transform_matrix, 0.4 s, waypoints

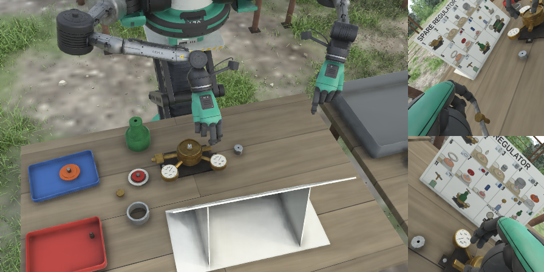R 527 -60 120, 2 0 -100, 100 0 2, 36, tips 15 21 125, 24 72 125, 6 72 125, -10 40 66, -22 40 59. L 504 288 142, -1 0 -100, -82 58 1, 43, tips 15 -8 125, 15 -85 125, 6 -45 63, -10 -43 56, -22 -42 51. Base. Camera 1217 -322 982, -61 21 -76, 29 96 4
right matrix: -0.001 1.000 0.016 0.527 1.000 0.001 0.005 -0.060 0.005 0.016 -1.000 0.120; gripper: 0.036; thumb: 0.015 0.021 0.125; index: 0.024 0.072 0.125; middle: 0.006 0.072 0.125; ring: -0.010 0.040 0.066; little: -0.022 0.040 0.059
left matrix: -0.575 -0.818 -0.009 0.504 -0.818 0.575 0.001 0.288 0.005 0.008 -1.000 0.142; gripper: 0.043; thumb: 0.015 -0.008 0.125; index: 0.015 -0.085 0.125; middle: 0.006 -0.045 0.063; ring: -0.010 -0.043 0.056; little: -0.022 -0.042 0.051
base: 0.000 0.000 0.000

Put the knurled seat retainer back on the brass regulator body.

right matrix: -0.001 1.000 -0.003 0.528 1.000 0.001 -0.002 0.030 -0.002 -0.003 -1.000 0.086; index: 0.024 0.073 0.125
left matrix: -0.575 -0.818 -0.009 0.504 -0.818 0.575 -0.001 0.288 0.006 0.007 -1.000 0.142; gripper: 0.028; thumb: 0.016 -0.021 0.124; index: 0.016 -0.073 0.125; ring: -0.011 -0.044 0.055; little: -0.021 -0.041 0.051
